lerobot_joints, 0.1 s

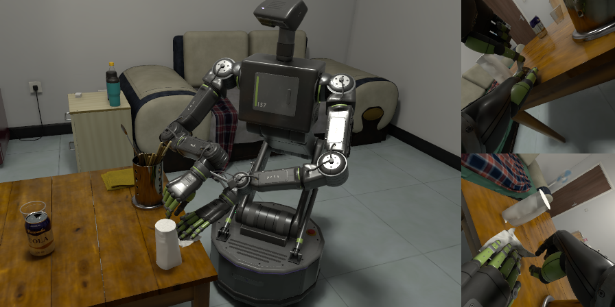R joints 44 22 -59 96 -5 -96 55, 555 -163 631, 14 -38 -92, 96 -19 22, 12, tips 15 28 124, 15 66 126, 7 43 74, -10 40 66, -22 40 59. L joints 56 12 -97 84 2 -48 78, 493 -101 527, 25 -15 -96, -83 48 -29, 29, tips 55 -104 74, 26 -143 97, 5 -153 102, -18 -145 98, -40 -123 85. Torso joints 195. Camera 1427 360 1323, -84 -33 -43, -39 92 5
{"right_j1.pos": 44.2, "right_j2.pos": 21.8, "right_j3.pos": -58.8, "right_j4.pos": 96.2, "right_j5.pos": -5.1, "right_j6.pos": -96.3, "right_j7.pos": 55.3, "right_grip.pos": 12, "right_thumb_x.pos": 15.4, "right_thumb_y.pos": 27.8, "right_thumb_z.pos": 124.1, "right_index_x.pos": 15.1, "right_index_y.pos": 65.9, "right_index_z.pos": 125.8, "right_middle_x.pos": 6.6, "right_middle_y.pos": 43.1, "right_middle_z.pos": 74.3, "right_ring_x.pos": -9.9, "right_ring_y.pos": 40.1, "right_ring_z.pos": 66.1, "right_little_x.pos": -21.8, "right_little_y.pos": 39.5, "right_little_z.pos": 59.4, "left_j1.pos": 55.6, "left_j2.pos": 11.5, "left_j3.pos": -97.1, "left_j4.pos": 84.1, "left_j5.pos": 1.7, "left_j6.pos": -48.0, "left_j7.pos": 78.5, "left_grip.pos": 30, "left_thumb_x.pos": 55.1, "left_thumb_y.pos": -104.0, "left_thumb_z.pos": 73.9, "left_index_x.pos": 26.2, "left_index_y.pos": -142.7, "left_index_z.pos": 96.7, "left_middle_x.pos": 4.6, "left_middle_y.pos": -153.1, "left_middle_z.pos": 101.7, "left_ring_x.pos": -17.9, "left_ring_y.pos": -145.2, "left_ring_z.pos": 97.6, "left_little_x.pos": -39.9, "left_little_y.pos": -123.0, "left_little_z.pos": 84.9, "t1.pos": 195.1}

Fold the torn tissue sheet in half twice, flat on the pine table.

{"right_j1.pos": 45.1, "right_j2.pos": 20.5, "right_j3.pos": -56.2, "right_j4.pos": 95.8, "right_j5.pos": -3.6, "right_j6.pos": -95.0, "right_j7.pos": 56.3, "right_grip.pos": 13, "right_thumb_x.pos": 15.5, "right_thumb_y.pos": 28.1, "right_thumb_z.pos": 124.6, "right_index_x.pos": 15.0, "right_index_y.pos": 65.7, "right_index_z.pos": 125.8, "right_middle_x.pos": 6.6, "right_middle_y.pos": 43.1, "right_middle_z.pos": 74.4, "right_ring_x.pos": -9.9, "right_ring_y.pos": 40.2, "right_ring_z.pos": 65.8, "right_little_x.pos": -21.3, "right_little_y.pos": 39.6, "right_little_z.pos": 58.9, "left_j1.pos": 55.9, "left_j2.pos": 11.2, "left_j3.pos": -97.5, "left_j4.pos": 83.5, "left_j5.pos": 3.6, "left_j6.pos": -47.9, "left_j7.pos": 77.7, "left_grip.pos": 15, "left_thumb_x.pos": 55.1, "left_thumb_y.pos": -104.1, "left_thumb_z.pos": 73.9, "left_index_x.pos": 26.9, "left_index_y.pos": -142.9, "left_index_z.pos": 96.7, "left_middle_x.pos": 5.3, "left_middle_y.pos": -144.3, "left_middle_z.pos": 111.5, "left_ring_x.pos": -17.9, "left_ring_y.pos": -145.1, "left_ring_z.pos": 97.6, "left_little_x.pos": -39.9, "left_little_y.pos": -123.0, "left_little_z.pos": 84.8, "t1.pos": 194.9}
